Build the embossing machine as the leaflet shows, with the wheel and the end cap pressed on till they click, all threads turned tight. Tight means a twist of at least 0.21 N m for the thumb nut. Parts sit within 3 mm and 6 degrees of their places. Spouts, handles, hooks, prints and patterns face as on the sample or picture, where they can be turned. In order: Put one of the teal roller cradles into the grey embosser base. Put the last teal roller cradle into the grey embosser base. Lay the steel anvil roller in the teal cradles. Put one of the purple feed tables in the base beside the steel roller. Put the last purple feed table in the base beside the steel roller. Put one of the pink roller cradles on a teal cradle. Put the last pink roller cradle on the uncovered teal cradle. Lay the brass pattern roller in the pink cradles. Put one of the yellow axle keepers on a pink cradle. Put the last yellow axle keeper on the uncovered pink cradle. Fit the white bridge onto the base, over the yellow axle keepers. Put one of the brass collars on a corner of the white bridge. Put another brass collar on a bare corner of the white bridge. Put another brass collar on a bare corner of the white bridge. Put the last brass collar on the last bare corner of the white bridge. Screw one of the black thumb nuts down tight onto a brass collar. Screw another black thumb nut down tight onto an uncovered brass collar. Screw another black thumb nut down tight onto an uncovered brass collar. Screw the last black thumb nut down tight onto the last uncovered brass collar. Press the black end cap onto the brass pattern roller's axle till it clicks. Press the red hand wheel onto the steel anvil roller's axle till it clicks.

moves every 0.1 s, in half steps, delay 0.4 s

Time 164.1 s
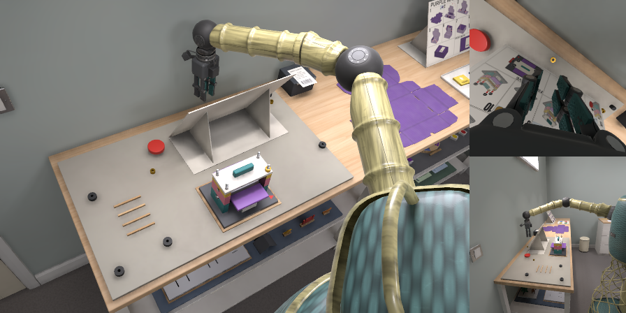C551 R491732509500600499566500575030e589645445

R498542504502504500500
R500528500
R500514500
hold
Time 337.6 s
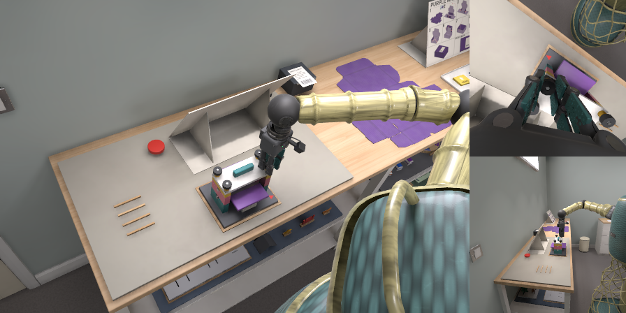C551 R547728430500600500427500432022e666655428

R500500498500600500500
R500500498500600500500e500502500
R498500498502600500500
R498500498502600500500
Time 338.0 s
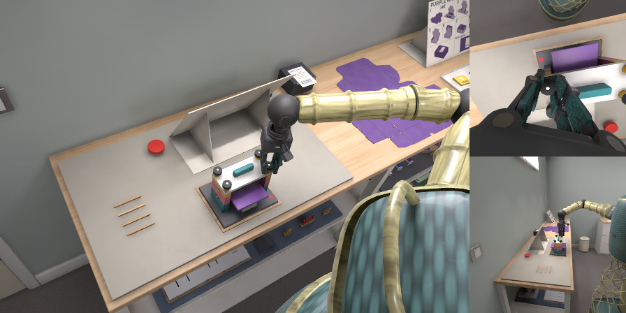C551 R547728430500600500400500501022e666655428

R498500500502600500500
R500500500502600502500e502502498
R500500500502600502500
R500500500502600500500
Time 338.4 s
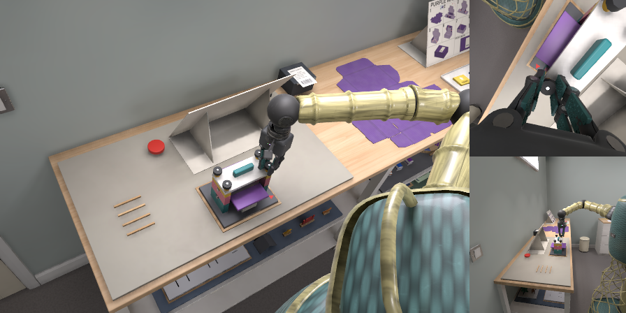C551 R547728430500600500428500570022e666655428

R498500500502600500500e500504502
R498500500502600500500
R498500500502600500500
R500500500502600500500
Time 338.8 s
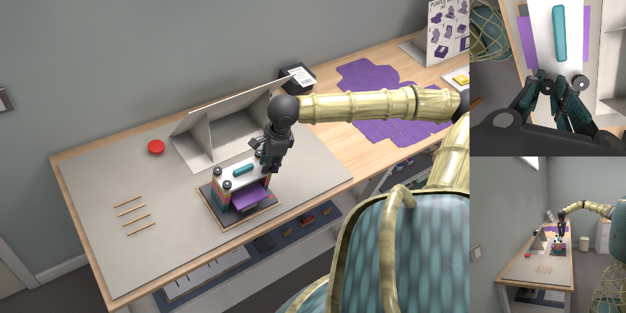C551 R547728430500600500496500600022e666654428

R500500500502600500500
R500500500502598500500e500502500
R498500500502598500500
R498500500502600500500
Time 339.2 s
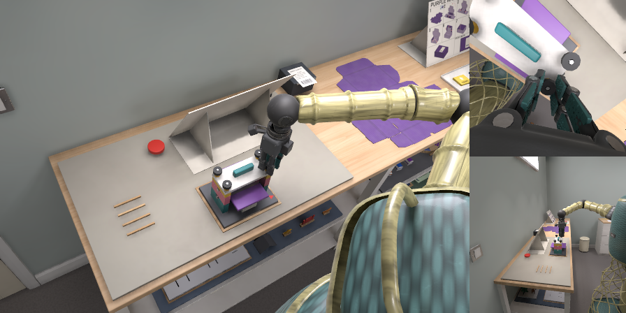C551 R547728430500600500566500575022e666654428

R498500500502600500500e500498500
R500500500502600500500
R500500500502600500500e498500500
R500500500502596498500
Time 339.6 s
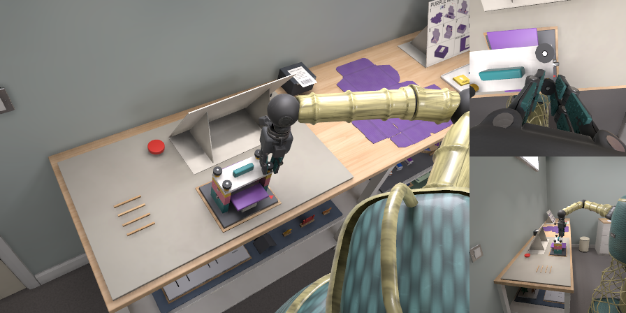C551 R547728430500600500600500510022e666654428

R498500500502588498500
R498500500502562500500e496506502
R500500500502528500500
hold
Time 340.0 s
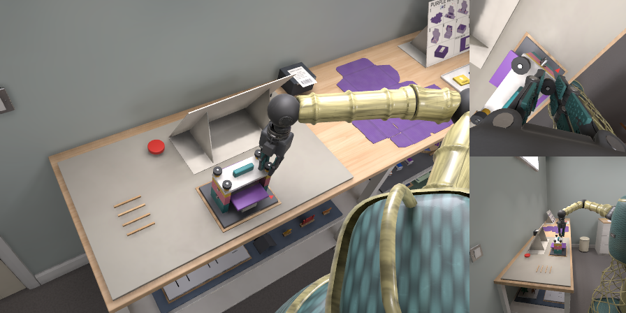C551 R547728430500600500579500438022e666654428

hold
R500500500500484500511
R500500500500466500500
R498500498502438500500
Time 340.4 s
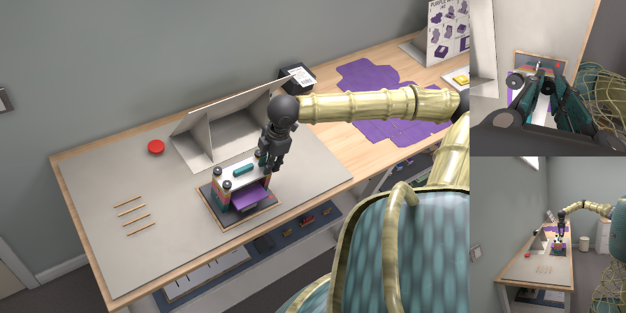C551 R547728430500600500543500410022e666654428

R498498498502414500500
R500498498500402498500
R500498498500400498500e502502500
R500500498500400500500
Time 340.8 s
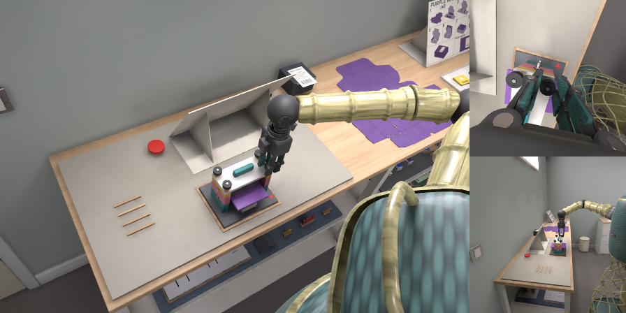C551 R547729431500600500553500415034e666654428

R500500500498400500500
R500500500500402498500
R498500498500402498500e498504502
R498498498500400500500
